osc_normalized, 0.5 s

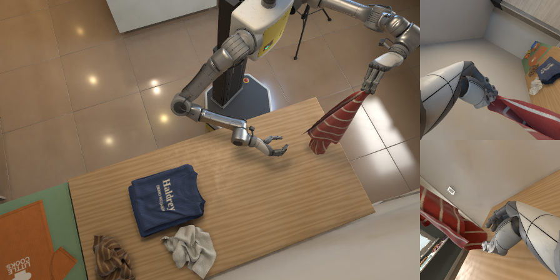R 492 -317 940, 40 89 -21, 91 -41 0, 34, tips 15 26 134, 25 76 135, 6 76 135, -11 76 131. L 615 -151 1441, 24 -66 -71, 35 74 -58, 0, tips 18 -45 133, 27 -51 135, 5 -54 136, -11 -52 132. Base. Camera 555 -959 2459, -22 25 -94, 74 67 0

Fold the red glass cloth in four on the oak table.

[0.000, 0.000, 0.000, 0.000, 0.000, 0.000, 0.35, 0.000, 0.000, 0.000, 0.000, 0.000, 0.000, 0.000, 0.000, 0.000, 0.000, 0.000, 0.000, 0.000, 0.000, 0.000, 0.000, 0.000, 0.000, 1.00, 0.000, 0.000, 0.000, 0.000, 0.000, 0.000, 0.000, 0.000, 0.000, 0.000, 0.000, 0.000, 0.000, 0.000, 0.000]
